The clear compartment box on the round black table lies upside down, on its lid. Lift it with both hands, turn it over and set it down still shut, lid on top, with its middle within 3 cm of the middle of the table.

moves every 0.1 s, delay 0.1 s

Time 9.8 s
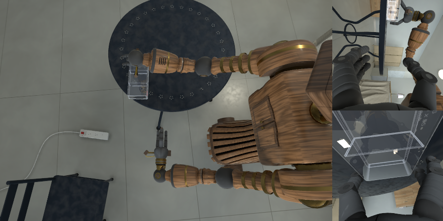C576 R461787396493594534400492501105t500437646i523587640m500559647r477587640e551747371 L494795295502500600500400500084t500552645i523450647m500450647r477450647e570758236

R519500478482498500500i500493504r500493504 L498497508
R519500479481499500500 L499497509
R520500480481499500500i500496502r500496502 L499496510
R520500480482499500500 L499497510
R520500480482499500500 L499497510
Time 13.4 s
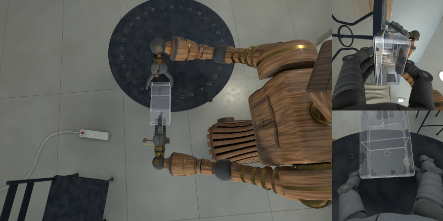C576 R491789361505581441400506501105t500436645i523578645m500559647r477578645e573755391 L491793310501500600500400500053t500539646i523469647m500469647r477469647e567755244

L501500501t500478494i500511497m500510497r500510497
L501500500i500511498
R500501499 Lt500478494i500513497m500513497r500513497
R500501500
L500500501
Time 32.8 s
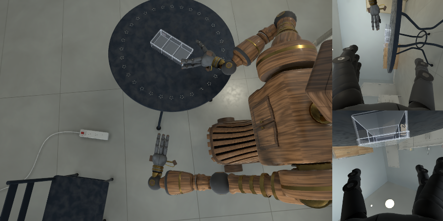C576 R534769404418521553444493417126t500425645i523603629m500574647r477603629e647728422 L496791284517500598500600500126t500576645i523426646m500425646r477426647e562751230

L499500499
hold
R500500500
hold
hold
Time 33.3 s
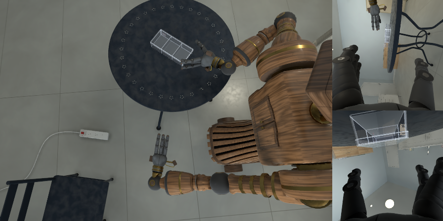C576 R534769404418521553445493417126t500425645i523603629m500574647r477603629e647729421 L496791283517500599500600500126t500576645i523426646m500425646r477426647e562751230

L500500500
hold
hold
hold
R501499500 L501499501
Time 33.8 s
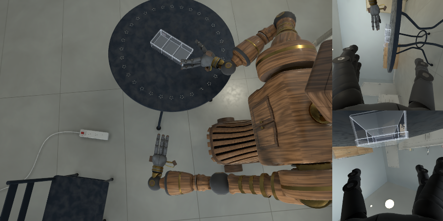C576 R533769404418521553445493417126t500425645i523603629m500574647r477603629e646729422 L496791283517500599500600500126t500576645i523426646m500425646r477426647e562751229

hold
hold
hold
R501500501
hold
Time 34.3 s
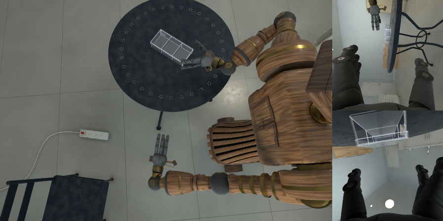C576 R534769404418521553444493417126t500425645i523603629m500574647r477603629e646729422 L496791283517500599500600500126t500576645i523426646m500425646r477426647e561750230

hold
hold
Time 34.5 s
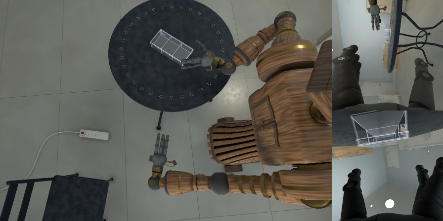C576 R534769404418521553444493417126t500425645i523603629m500574647r477603629e646728422 L496791283517500599500600500126t500576645i523426646m500425646r477426647e561750230

hold
R500499499
hold
hold
hold
hold
hold
R499500499
R498500499
hold
L501499500
hold
hold
hold
L501500501
hold
L500499501
L501499500
R501499500 L501499500
hold
L499500501
hold
hold
R501500500
hold
hold
hold
hold
hold
L501499500
hold
hold
L499500498
hold
hold
hold
hold
hold
hold
hold
hold
L501499501
L500500502
hold
hold
hold
hold
hold
hold
hold
R500499499
hold
hold
hold
hold
R499500499
R498500499 L499500499
hold
hold
hold
hold
hold
L501499501
R502500501
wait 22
R501499500
hold
hold
hold
hold
hold
hold
R500500500
hold
hold
hold
hold
hold
hold
hold
hold
hold
hold
hold
hold
hold
hold
hold
hold
hold
hold
R501499500 L501499501
hold
L500500501
hold
hold
hold
hold
hold
hold
hold
hold
L500499499
hold
hold
hold
hold
hold
hold
R501499500
L500500500
L499501499
L500500499
hold
hold
R501500500
done
